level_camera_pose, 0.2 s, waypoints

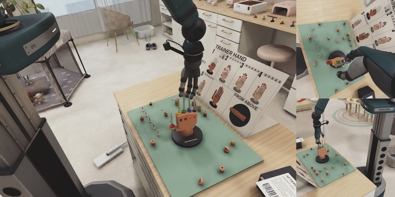R 86 439 616, -36 80 -48, 47 60 64, 53, tips 19 26 124, 21 93 125, 4 94 125. Base. Camera 685, -7 58 81, 99 12 0
R522610404464580452547560564053t500500500i500500500m500500500 B500500500

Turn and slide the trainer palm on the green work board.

R522616404464580452547560564053
